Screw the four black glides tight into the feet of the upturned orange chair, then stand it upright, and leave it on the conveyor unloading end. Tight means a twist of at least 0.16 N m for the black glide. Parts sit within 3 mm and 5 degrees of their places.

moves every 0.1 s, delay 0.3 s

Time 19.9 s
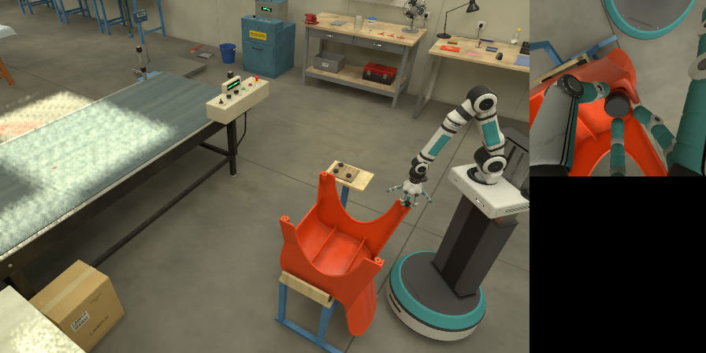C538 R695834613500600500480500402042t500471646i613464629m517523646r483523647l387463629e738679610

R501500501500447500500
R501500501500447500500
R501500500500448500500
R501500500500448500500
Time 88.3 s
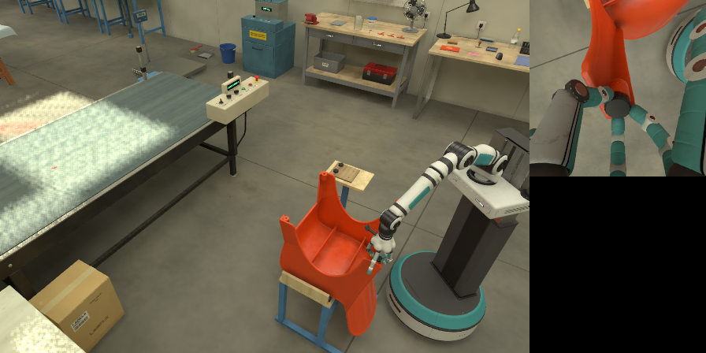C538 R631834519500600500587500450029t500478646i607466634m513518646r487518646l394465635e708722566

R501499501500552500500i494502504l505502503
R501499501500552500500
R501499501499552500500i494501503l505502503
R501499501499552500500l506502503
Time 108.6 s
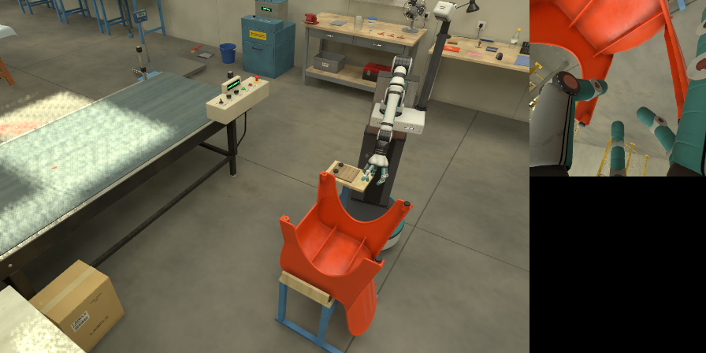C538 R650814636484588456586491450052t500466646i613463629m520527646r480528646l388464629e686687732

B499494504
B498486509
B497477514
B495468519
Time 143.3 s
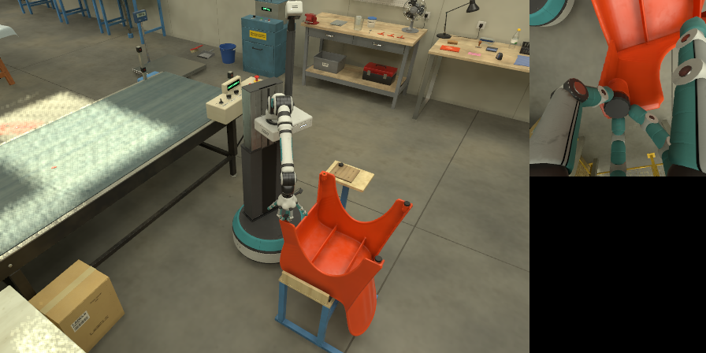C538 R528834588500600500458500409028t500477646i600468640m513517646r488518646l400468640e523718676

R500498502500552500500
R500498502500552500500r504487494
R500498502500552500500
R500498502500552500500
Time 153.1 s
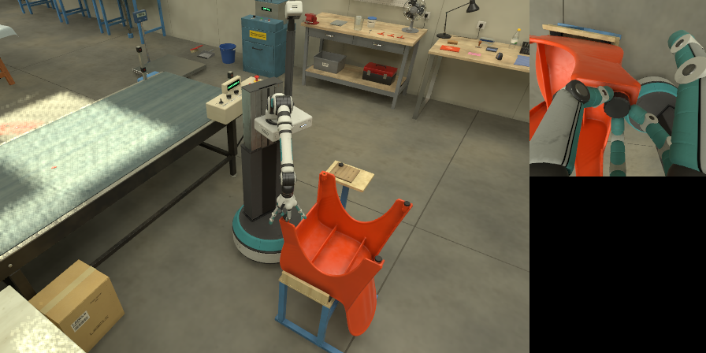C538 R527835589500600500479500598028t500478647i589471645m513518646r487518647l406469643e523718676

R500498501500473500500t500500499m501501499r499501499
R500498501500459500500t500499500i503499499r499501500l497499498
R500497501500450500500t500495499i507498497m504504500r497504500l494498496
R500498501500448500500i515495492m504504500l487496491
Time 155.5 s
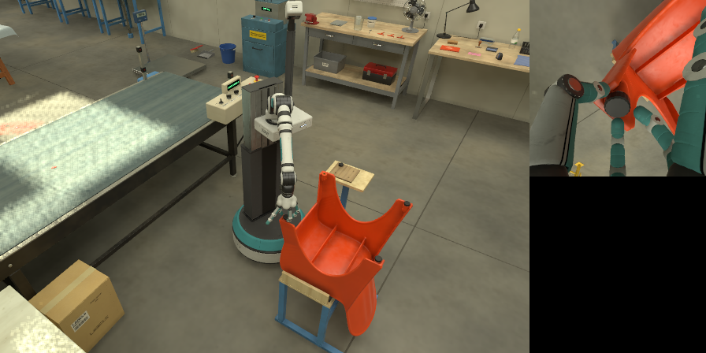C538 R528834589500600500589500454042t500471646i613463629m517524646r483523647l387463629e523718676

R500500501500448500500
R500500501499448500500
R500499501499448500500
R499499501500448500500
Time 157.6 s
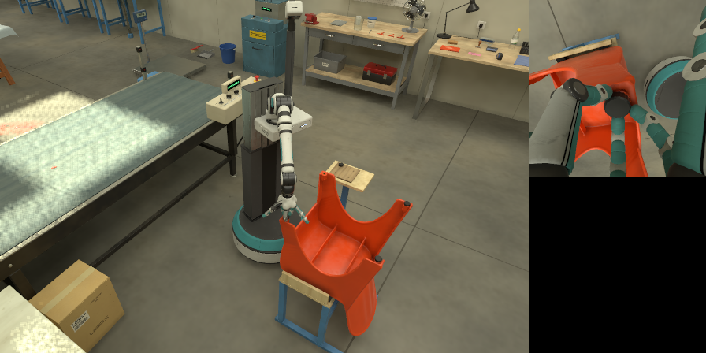C538 R527835589500600500527500596032t500475647i613463629m514518647r487519647l387463629e523719676

R500499501500553500500i494502505l506502505
R500499501500552500500i494502505l506502505
R500499501500549500500i494502505l506502505
R500499501500531500500i494502504l506502504
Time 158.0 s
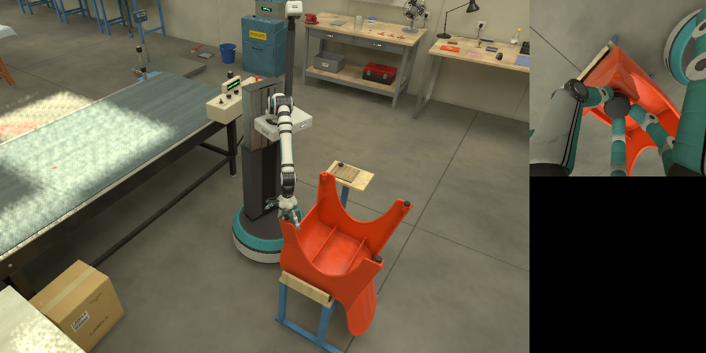C538 R527835589500600500581500558028t500478646i608465634m513517646r489519647l392465634e523719676

R500499501500511500500i494502504r510482489l506502504
Rt500517491i495502503m490489493r508484491l507502504
Rt500514493i494502504m492492494r506486493l507502504
R500498501500501500500i494502503l506502503
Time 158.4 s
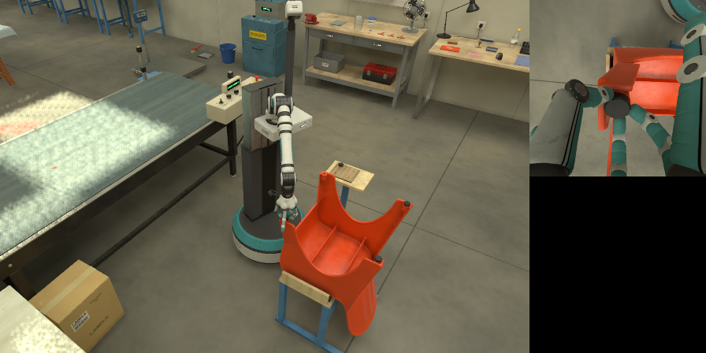C538 R527835589500600500600500505027t500478646i600467639m514517646r489519647l400468639e523719676

R499499501500508500500l505502503
R499499501500516500500l504501502
R500499501500520500500i497501501l503501501
R500499501500520500500i497501501
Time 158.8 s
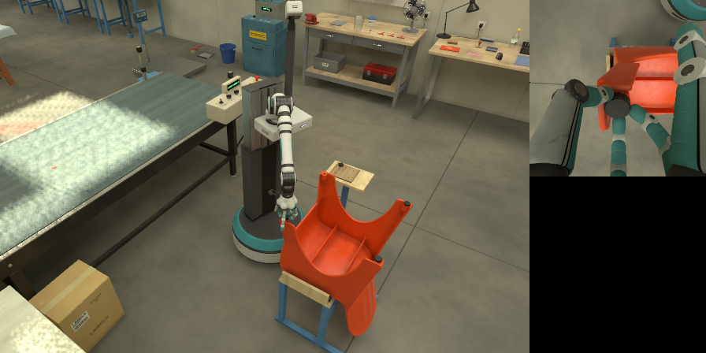C538 R528835589500600500600500503028t500478646i593470643m514517646r489519647l407470643e523719676

R500499501500520500500m492492495
R499499501500520500500
R499499502500520500500
R500499502500519500500
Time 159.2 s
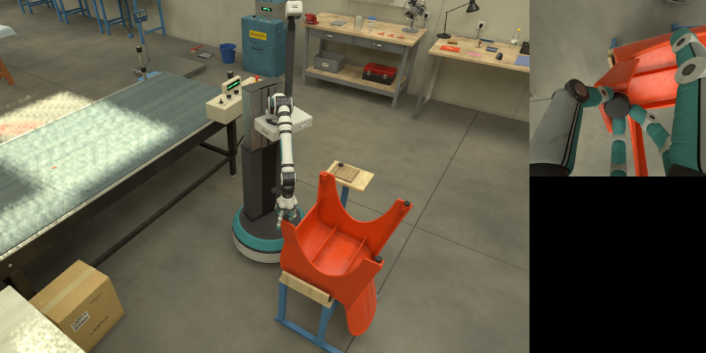C538 R528835589500600500597500475028t500478646i590471645m514517646r489519647l411471645e523719676

R500499502500514500500t500516491m490491493r507484491
R500499501500497500500t500517491m489491493r507483491
Rm488491493r507482491
hold
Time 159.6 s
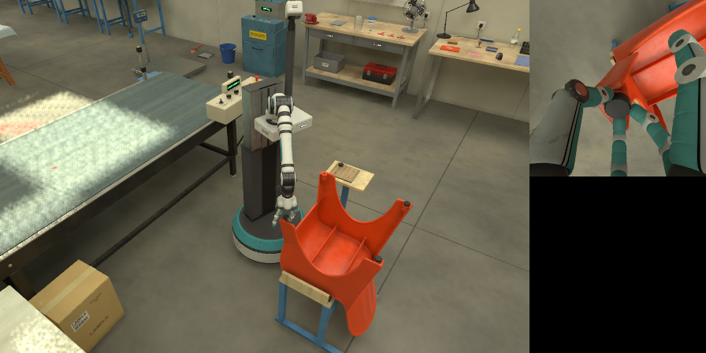C538 R527835589500600500586500449028t500478646i589471645m514517646r490519647l411471645e523719676

Rm490490493
hold
R499499501500502500500t501514493m492493495r507485492l501500501
R499499501500512500500
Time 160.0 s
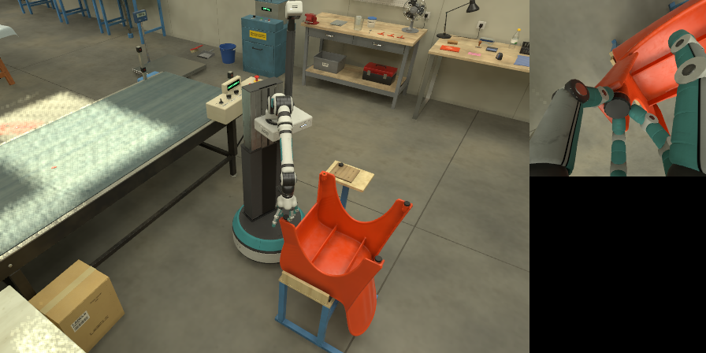C538 R528835589500600500588500453028t500478646i589471645m513517646r488519647l411471645e523719676

R500499501500521500500t501515492m491492494r507484491
R500499501500517500500t501517491m489491493r507482490
Rt501519490m487490492r507480489
Rt501520489m486490492r507479489l499500499
Rt501519489m485490492
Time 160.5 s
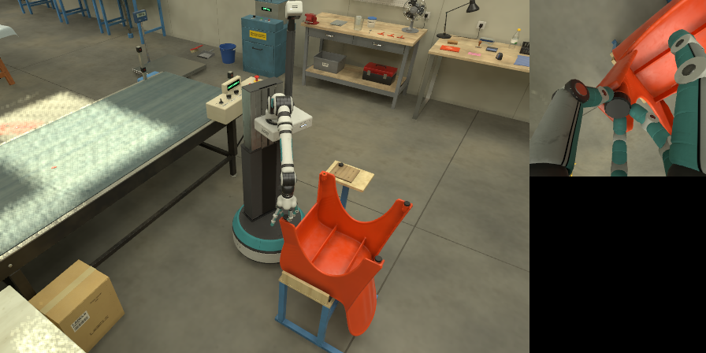C538 R527835589500600500580500440028t500478646i589471645m515517646r490519647l411471646e523719676

Rt501515492m490492494r507485492
R500498502t500505498m496497498r502494498l500500501
Rt500499500m500501500r499500500l501500501
Rm500501500r499500500
Rt500499500m500501500r499500500
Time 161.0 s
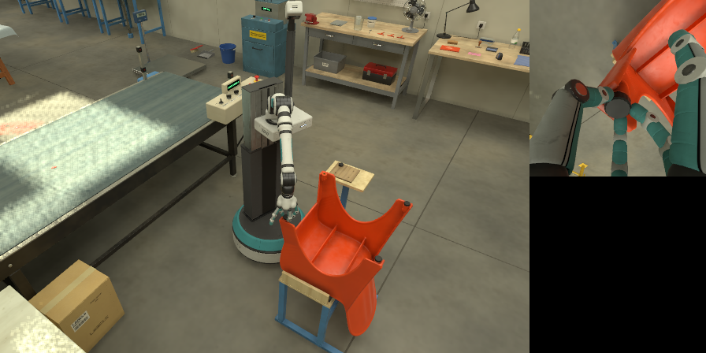C538 R527835589500600500576500435028t500478646i589471645m515516646r491520647l411471645e523719676

Rr499500499
Rt500497499i502499499m502502499r498502499l498499499
Rt500493500i509497495m503506500r494505499l491497495
Rt500491500i513496493m504509500r491507500l484495491
Ri513496492r493505500l484495489
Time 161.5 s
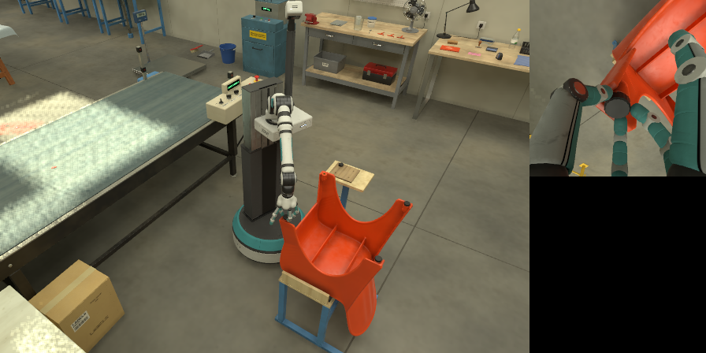C538 R527835589500600500576500435033t500475646i589471645m516518646r489522647l412471646e523719676

Ri514496490l486496489
Rl492498493
Ri507497494l491497492
Ri504498496
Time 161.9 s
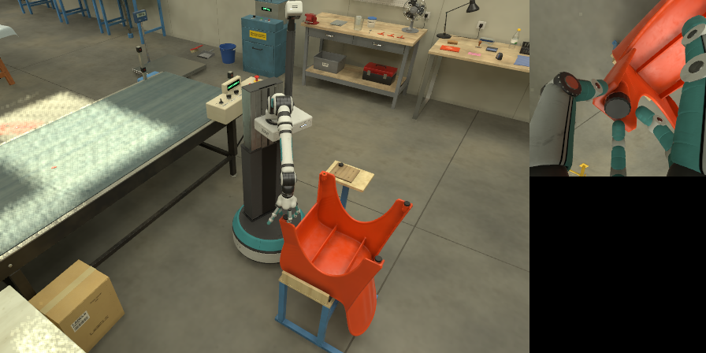C538 R527835589500600500576500435051t500467646i604466636m520526646r481528646l395466636e523719676

R500496501i503499498
R500486501l498499498
R501476504500499500500
R509474516500495500500
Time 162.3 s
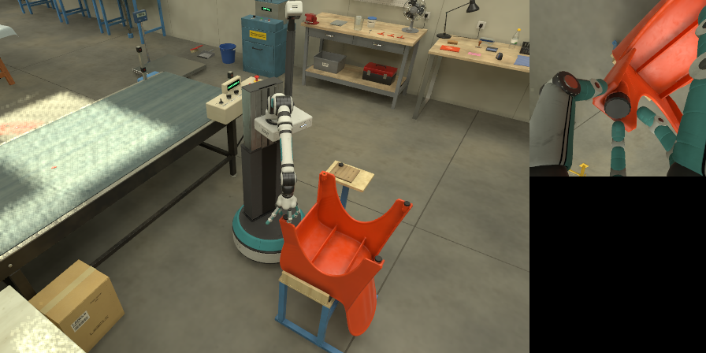C538 R527834589500600500576500435052t500466646i612463630m520527646r481528646l388464630e523719676

R520477529500491500500
R528483539500486500500
R531490545500482500500
R532496547500479500500
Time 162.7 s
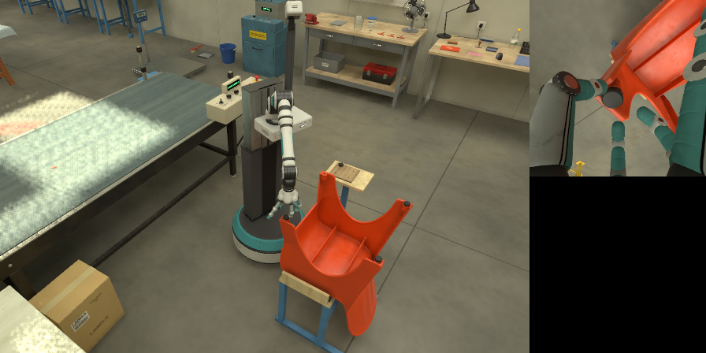C538 R532825595500600500580500441052t500466646i613464629m520527646r481528646l388463629e525709682

R532499547500478500500
R532500547501477500500
R531500547501476500500
R531500546501475500500
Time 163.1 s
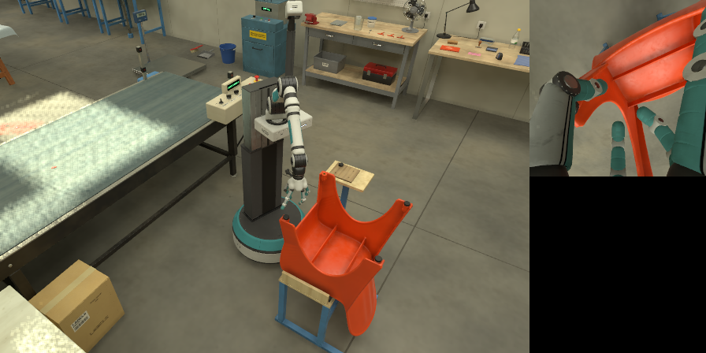C538 R545823614500600499594500467052t500466646i613464629m520527646r481528646l388463629e531696693

R531500546501475500500
R532500546500475499500
R532500547500474499500
R531500547501473500500
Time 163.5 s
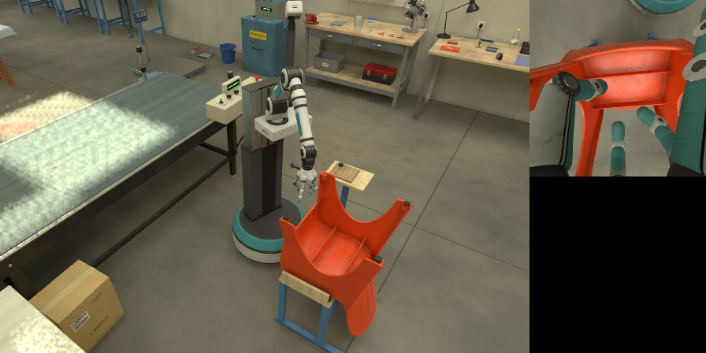C538 R559823634499600500600501503052t500466646i613464629m520527646r481528646l388463629e537689703

R531500546501473500500
R531500546501473499500
R531500546501472499500
R531500546500471500500
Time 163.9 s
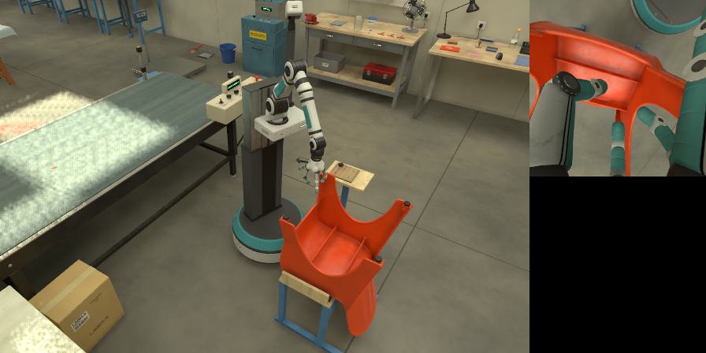C538 R573824654499600500591501542052t500466646i613464629m520527646r481528646l388463629e542684713

R531500546500471500500
R531500546501470499500
R531501546501470499500
R531501546501470499500
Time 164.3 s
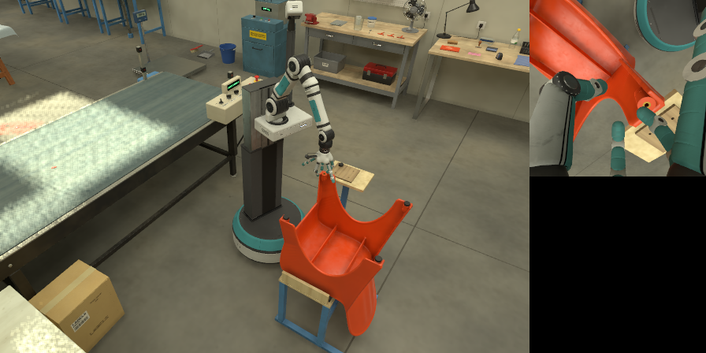C538 R587824674499600499565501576052t500466646i613464629m520527646r480528646l388463629e547681722

R531500546501469499500
R531499545501469500500
R531499546501470500500
R531500546501470499500
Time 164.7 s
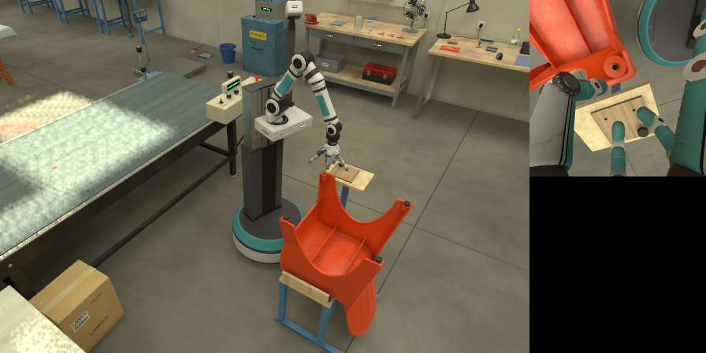C538 R601825694500600500523500597052t500466646i613464629m520527646r480528646l388463629e553680730

R531501545501470499500
R530506544501470499500
R529514542501472499500
R524523534500479499500
